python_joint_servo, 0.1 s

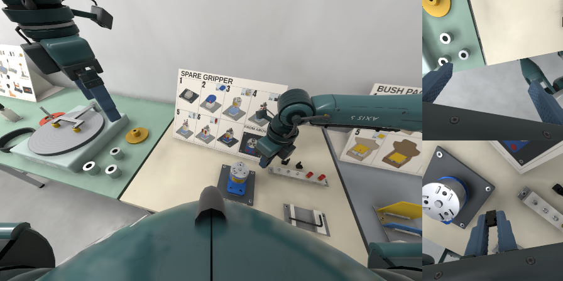R joints 95 51 -101 126 -92 83 -139, 358 -173 964, 1 0 -100, 56 -83 1, 13. L joints 123 56 -93 113 -64 106 19, 370 239 1174, 0 2 -100, -65 -76 -1, 110. Torso joints 420. Base. Head 0 48. Camera 108 0 1346, 67 0 -74, 0 -100 0
right.servo_j([1.664, 0.882, -1.758, 2.201, -1.600, 1.441, -2.425])
right.gripper.move(0.013)
left.servo_j([2.144, 0.977, -1.625, 1.965, -1.109, 1.847, 0.331])
left.gripper.move(0.110)
torso.move(0.420)
base.move(0.000, 0.000, 0.000)
head.move(0.002, 0.838)

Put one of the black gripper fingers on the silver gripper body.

right.servo_j([1.693, 0.733, -1.751, 2.221, -1.567, 1.436, -2.392])
right.gripper.move(0.000)
left.servo_j([2.146, 0.975, -1.624, 1.962, -1.107, 1.849, 0.331])
torso.move(0.418)
head.move(0.003, 0.838)
